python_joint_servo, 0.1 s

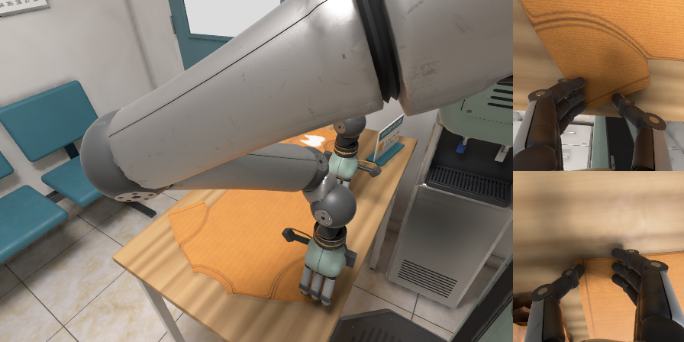R joints 71 31 -125 112 -50 -31 71, 318 -146 19, 0 3 -100, -7 100 3, 39, tips 0 -29 145, 23 28 147, 0 28 147, -23 28 147. L joints 66 25 -128 120 -57 -43 -87, 226 133 19, 0 1 -100, 6 -100 -1, 39, tips 0 29 145, 23 -28 146, 0 -28 146, -23 -28 146. Torso joints 865. Base. Camera 84 481 618, 52 -60 -61, -79 -60 -8
right.servo_j([1.245, 0.543, -2.186, 1.959, -0.881, -0.533, 1.237])
right.gripper.move(0.039)
right.move_thumb(0.000, -0.029, 0.145)
right.move_index(0.023, 0.028, 0.147)
right.move_middle(0.000, 0.028, 0.147)
right.move_ring(-0.023, 0.028, 0.147)
left.servo_j([1.144, 0.440, -2.238, 2.098, -0.987, -0.746, -1.513])
left.gripper.move(0.039)
left.move_thumb(0.000, 0.029, 0.145)
left.move_index(0.023, -0.028, 0.146)
left.move_middle(0.000, -0.028, 0.146)
left.move_ring(-0.023, -0.028, 0.146)
torso.move(0.865)
base.move(0.000, 0.000, 0.000)

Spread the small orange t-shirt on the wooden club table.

right.servo_j([1.243, 0.547, -2.187, 1.956, -0.870, -0.531, 1.226])
right.gripper.move(0.040)
right.move_thumb(0.000, -0.030, 0.145)
right.move_index(0.023, 0.027, 0.146)
right.move_middle(0.000, 0.027, 0.146)
right.move_ring(-0.023, 0.027, 0.146)
left.servo_j([1.141, 0.427, -2.236, 2.086, -1.003, -0.737, -1.499])
left.gripper.move(0.041)
left.move_thumb(0.000, 0.031, 0.146)
left.move_index(0.023, -0.027, 0.146)
left.move_middle(0.000, -0.027, 0.146)
left.move_ring(-0.023, -0.027, 0.146)
